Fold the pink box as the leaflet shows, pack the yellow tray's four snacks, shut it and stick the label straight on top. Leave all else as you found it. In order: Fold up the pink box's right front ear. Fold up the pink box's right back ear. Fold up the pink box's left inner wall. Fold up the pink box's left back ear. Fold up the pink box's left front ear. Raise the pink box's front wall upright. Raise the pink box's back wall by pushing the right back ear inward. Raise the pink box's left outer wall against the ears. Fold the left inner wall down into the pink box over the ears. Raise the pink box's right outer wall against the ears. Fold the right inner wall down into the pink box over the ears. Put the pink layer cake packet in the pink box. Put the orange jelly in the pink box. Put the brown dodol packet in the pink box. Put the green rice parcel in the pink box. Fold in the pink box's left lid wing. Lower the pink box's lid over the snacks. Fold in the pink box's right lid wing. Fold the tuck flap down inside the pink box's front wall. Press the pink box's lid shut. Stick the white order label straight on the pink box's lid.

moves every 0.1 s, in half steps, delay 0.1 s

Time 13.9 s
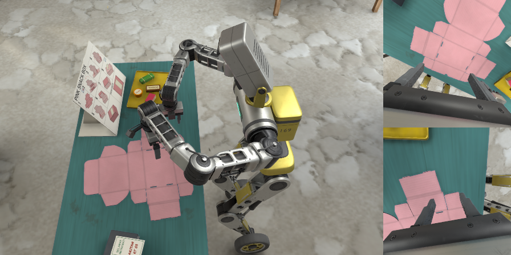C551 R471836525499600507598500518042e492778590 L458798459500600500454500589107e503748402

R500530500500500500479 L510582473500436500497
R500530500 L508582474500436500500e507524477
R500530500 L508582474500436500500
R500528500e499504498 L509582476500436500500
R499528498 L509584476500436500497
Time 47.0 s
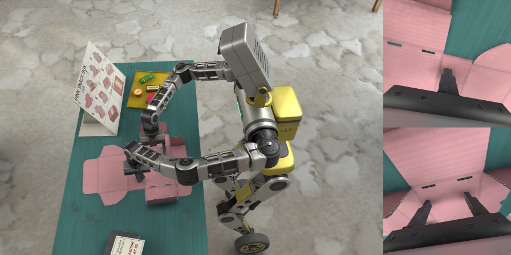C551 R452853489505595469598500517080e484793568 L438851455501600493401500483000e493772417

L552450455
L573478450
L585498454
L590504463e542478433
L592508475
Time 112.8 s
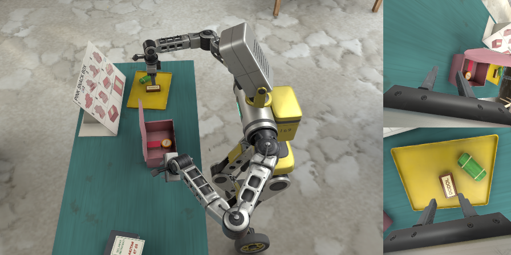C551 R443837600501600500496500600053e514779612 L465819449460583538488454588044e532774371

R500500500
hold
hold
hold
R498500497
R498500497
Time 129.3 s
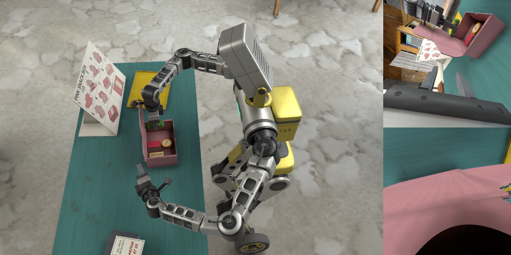C551 R452829517500600500486500599036e486781580 L444813446465525590524595482044e530784373

hold
hold
R502538499 L493500504523490468500
R503580498 L485502509546478436500
R504594500 L478508511553474422500
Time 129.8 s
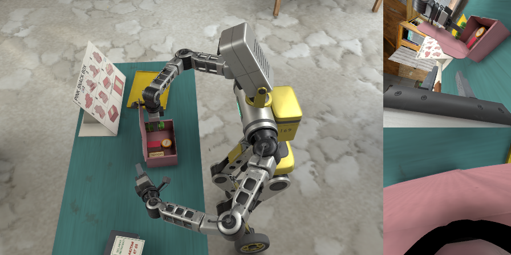C551 R453838517500600500486500599036e487785580 L442813448463519591546589500044e529786374

R503582501 L478506511554476423500
R500562500e504522495 L481506511554476423500
R500540500500502500510e501508497 L478506511554476423500
R500518500500500500506e500502500 L478504511557480424500
R500506500500500500500e500502500 L480504510553482429500
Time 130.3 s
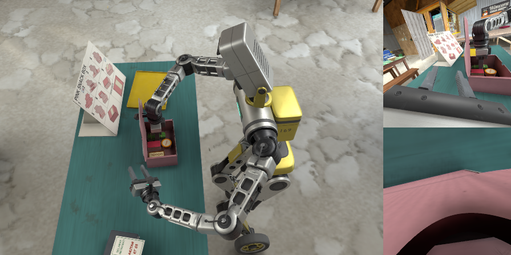C551 R453852517500600500486500599046e488790579 L436815450451503587585524547044e527791377

R500500500e500500500 L489504504533490455500
Re500500500
hold
hold
hold
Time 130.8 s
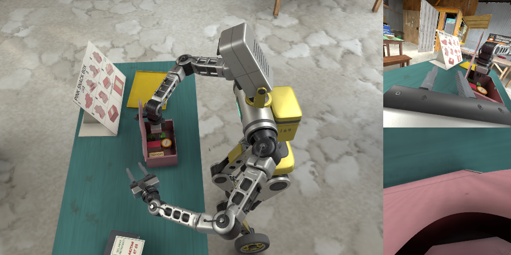C551 R453852517500600500486500599042e488790579 L435815451447500585585500553044e527792377

hold
R500512500 L507500531
R500524500 L513500557
R500520500 L516500546
L514500515
L519502505500502500500
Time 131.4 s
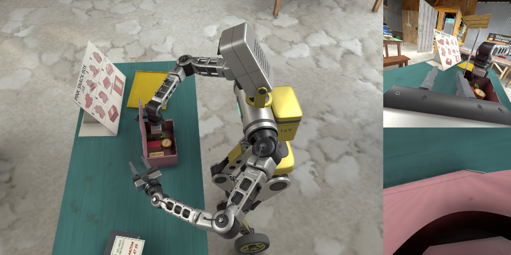C551 R453853517500600500486500599042e488791579 L438815459447500585585500553044e526794378

L526502508500506500500
L531500517500516500500
L530498527500524500500
L526492536500530500500
L521490543499532498500
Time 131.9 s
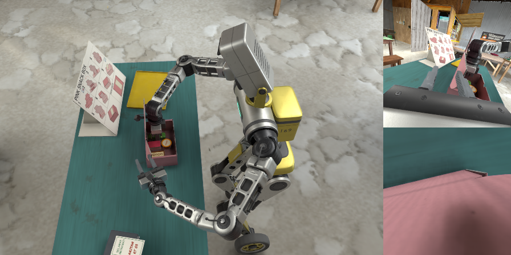C551 R453853517500600500486500599042e488791579 L445815463459500591591501541043e525792378

L514488550501532497500e452480529
L505486555502532499500
L504486554500526500500
L505486548500518500500
L502486546
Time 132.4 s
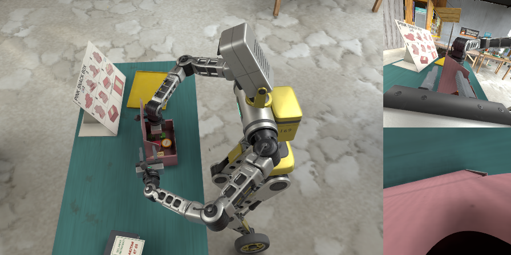C551 R453853517500600500486500599042e488791579 L449812477485501599599500515044e514788386

L494486541502502499476
L488492526
L484498507500500500472
L480500502
L477502500500500500497
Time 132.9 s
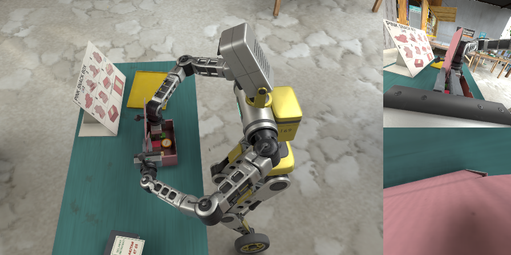C551 R453853517500600500486500599042e488791579 L446810482487500599599500513010e510788390

L484502500
L492502502499498498504
L497502502499498498500
L497502502500500500495
L497502502500500500495
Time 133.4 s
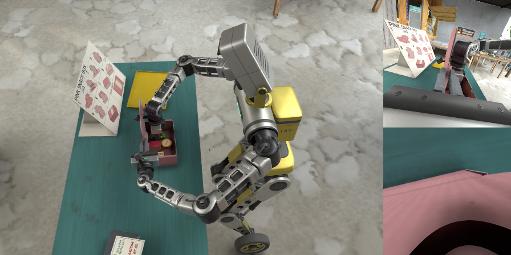C551 R453853517500600500486500599042e488791579 L444809482487500599599500513005e509788391

hold
hold
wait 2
R500462500
R500410500
R497380499
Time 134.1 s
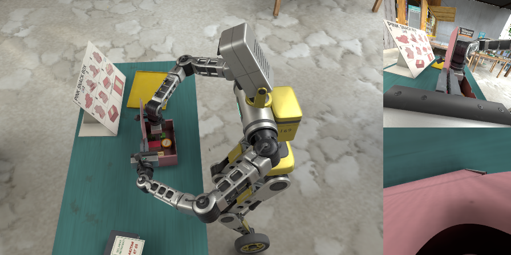C551 R453848517500600500486500599042e487788580 L444809482488500599599500512005e509788391

R500390507497500499474
R495418543479500496500
R488448582459500494477
R480466603449500493500e581498608
R469470600448500494500
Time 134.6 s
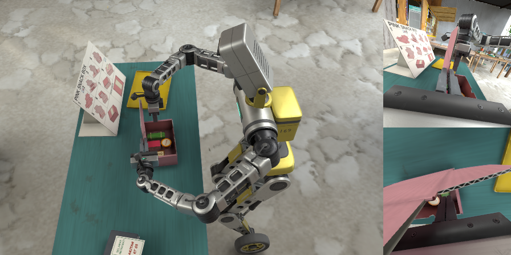C551 R451825528503598480487520597000e497782597 L444809482487500599599500513005e509788391

R451474590449500493500
R433480575454500493500
R417484533460500496500
R409486491468500498500
R430490476480498498500
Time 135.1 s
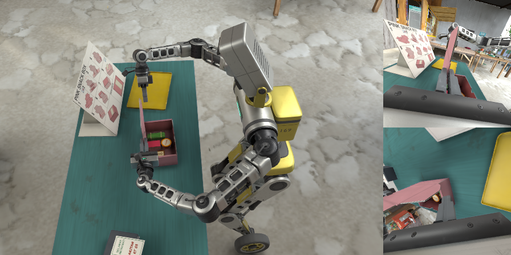C551 R434819546508580441490560580000e497784596 L444809482487500599599500513005e509788391

R468496486
R492500495500500500500
hold
hold
R509502483
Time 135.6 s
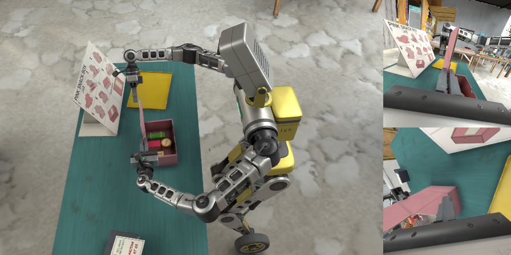C551 R428818543509576436490565576000e493784591 L444809482487500599599500513005e509788391

R520502460
R532504464
R540508493e527504533
R545510508e530500538
R545506501
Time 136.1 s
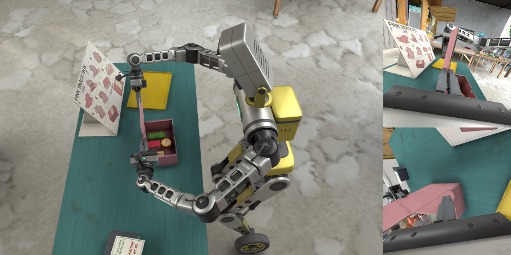C551 R435819538508577436490564576000e499785598 L444809482487500599599500513005e509788391

R541502487
R537502476
R530502468
R521502462
R521500462
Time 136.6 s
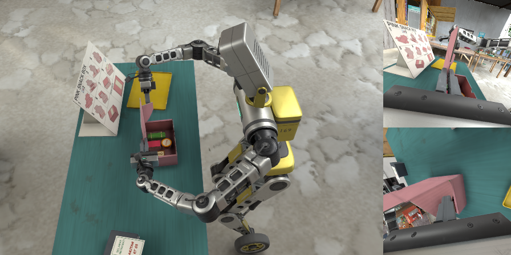C551 R445819533509577436490564576000e503786602 L444809482488500599599500512005e509788391

R531500465
R532502479 L504504500499498505500
R521504492 L512504500498498515500
R513506499 L520506502495496524500
R513506502 L525508504495496531500
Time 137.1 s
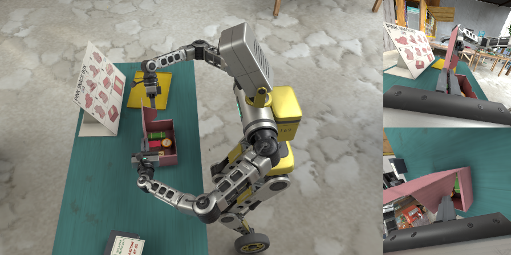C551 R451820528509577436490564576000e505787604 L446810482487500599599510513005e511789390

R515506502 L531510505494498536500
R515508502 L533512504495500538500
R515510502 L531514505493500539500
R513510502 L531516505495500538500
R510482513504500502500 L530518503495500538500
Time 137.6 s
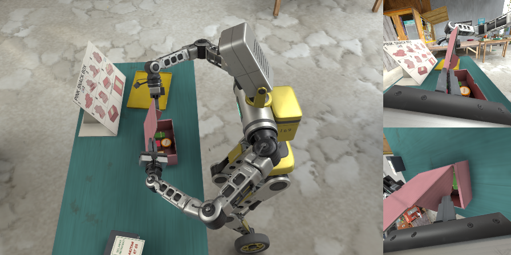C551 R455823528509577436490564576000e509787606 L454812483487500599591539512005e516793386

R504440530510500508500 L527520503495500535500
R502416527517502513500 L523520503496500533500
R505420509525504518500 L520520502497500530500
R510428489528504520500e482458492 L514516501497500523500
R512432477528504520500
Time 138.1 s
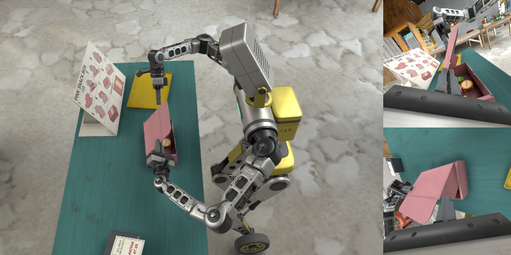C551 R457806532498586448485551585000e508778607 L460816484486501599575565510005e521797384

R514448450525502518500
R520470416520502514500
R523488393516502511500
R522496384513502511500
R524502383511502507500
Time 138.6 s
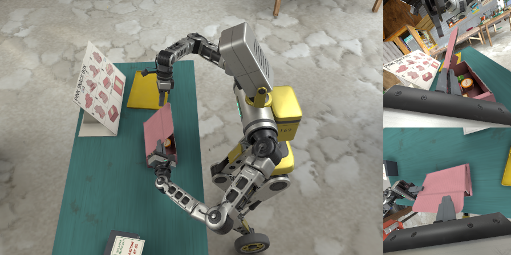C551 R462796513484593467481530593000e492772591 L461816484486501599574567510005e521797384

R525506385508502505500e443478401
R520508416
R508504463
R501500495
hold
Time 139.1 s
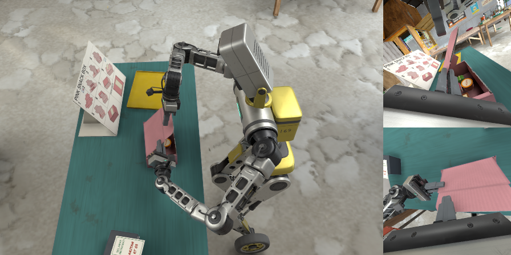C551 R467797492480594471481525595000e484769576 L461816484486501599574567509005e521798384

hold
R504506502500498500500
R513516502500496500500
R520524502
R523528500
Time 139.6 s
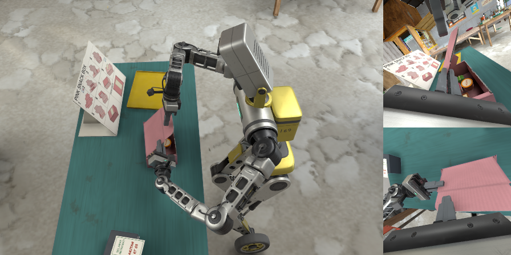C551 R469799493481594471479525595000e484771577 L461816484486501599574567509005e521798384

R521534499
R516544500
R518554503 L497500499502500499500
R526562505 L497500499503500501500
R521562504 L500502500502498503500
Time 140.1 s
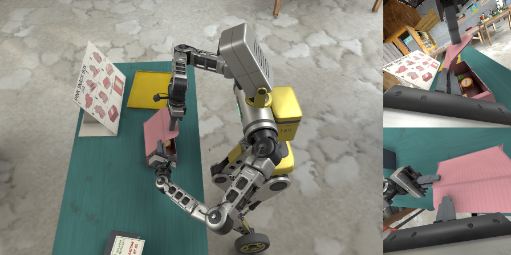C551 R474809493480593470479526594000e485777579 L461817484487501599572568509005e521798384

R508554502 L502504499501498506500
R494548501 L504506500500498512500
R485544502 L504508500499498514500
R481542504 L507510500499498517500
R484542507 L512514500499500522500
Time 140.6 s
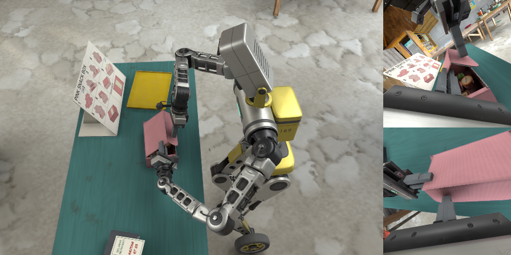C551 R474821493481593470479526594000e487783581 L463819485486501599563577508005e523801384

R489538509 L518520503498502524500
R498532508 L521522504497504530500
R503526505 L518524503497504530500
R505520504 L516522504496504525500
R512500505e500494504 L515520502499504522500e505508504
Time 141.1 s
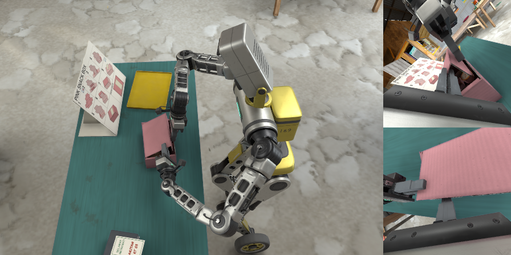C551 R474830495482594471479525594000e488787583 L466825485485502599542591505005e526805384

R521472504e498480504 L513518502498504520500e505508504
R516450500 L510512501498502513500e505510504
R500444496 L505506501e504508502
R471458494 L503502501501502502500e498502501
R441482495
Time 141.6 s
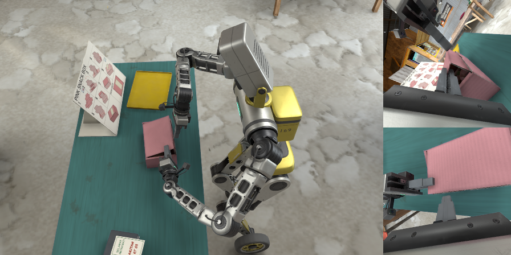C551 R476820495481594471479525594000e487781582 L467828485485502599531595503005e527807384

R445508498
R474528499
R496528500
R501514502
hold
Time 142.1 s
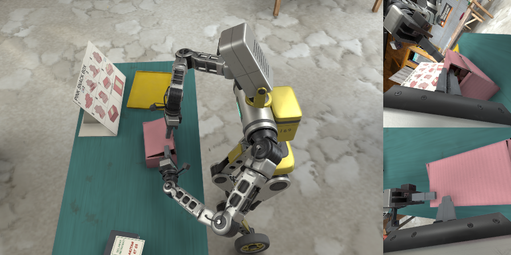C551 R468824494481594471479525594000e487783581 L467828485486502599531595503005e527807384

hold
L501500502500500500510
R500504500 L501500502500500500507
R500506500500498500500 L500496500
hold
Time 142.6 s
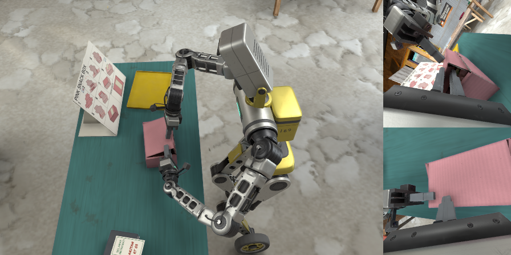C551 R468824494481594471479525594000e487783581 L468828485485502599531595503012e527807384

L501496497
L501496483
L505496465
L507498445
R503504501 L509494437
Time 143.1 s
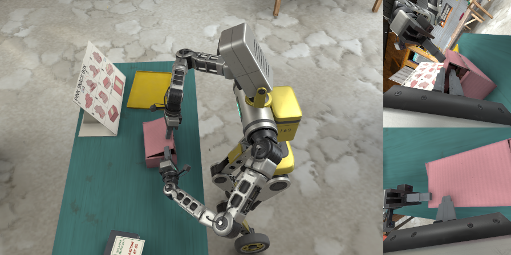C551 R468824494481594470478525594000e487783581 L468827480486502599531595503012e530805381

R504516500 L507476449
R507530500 L505460469
R507534500 L501468486
R505534501 L500488496
R503532501
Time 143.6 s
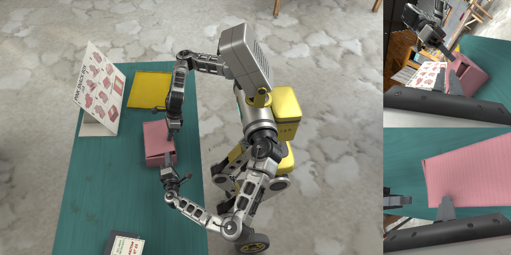C551 R469830495481594471478525594000e488787582 L470821470486502599531595503012e534800376

R503528501
R500516500
R500506500
hold
hold
R487454505505530485531e483468480 L493476453497492499504
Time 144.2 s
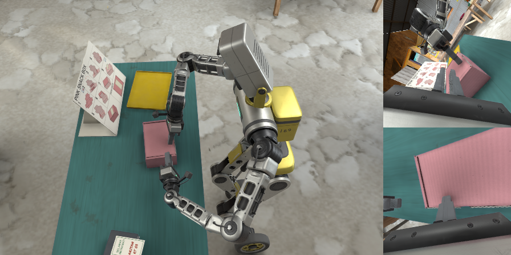C551 R470835495481594471478525594000e489789582 L470821471486502599531595503012e534800376

R470412513513558471500 L488452405493486500508
R448406522517570469500 L484450379491482501500
R425432535519572470500 L484464379492484498503
R408456545521572473500 L483478377492484498500
R410474544521566481500 L481486374491482501504
